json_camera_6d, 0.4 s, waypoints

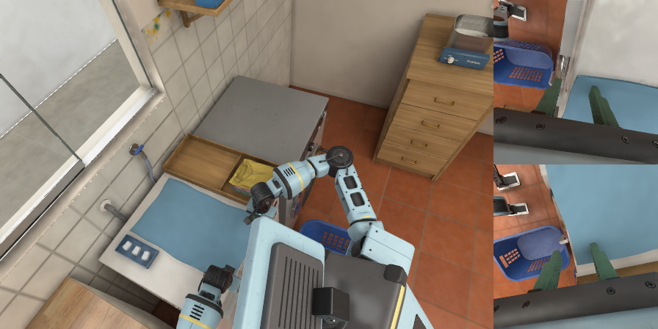R 59 238 1245, 1 62 78, -90 -34 28, 45. L -59 429 1121, 16 35 92, -90 -34 28, 44. Base. Camera 2023, -10 -57 -82
{"right": {"position": [0.059, 0.238, 1.245], "rotation": [-0.440, 0.708, -0.552, -0.898, -0.339, 0.281], "gripper": 0.045}, "left": {"position": [-0.059, 0.429, 1.121], "rotation": [-0.416, 0.871, -0.262, -0.896, -0.343, 0.283], "gripper": 0.044}, "base": [0.000, 0.000, 0.000]}

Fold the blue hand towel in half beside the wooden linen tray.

{"right": {"position": [0.057, 0.239, 1.246], "rotation": [-0.441, 0.710, -0.549, -0.897, -0.332, 0.290], "gripper": 0.038}, "left": {"position": [-0.060, 0.430, 1.123], "rotation": [-0.416, 0.871, -0.261, -0.896, -0.343, 0.283], "gripper": 0.038}, "base": [0.000, 0.000, 0.000]}
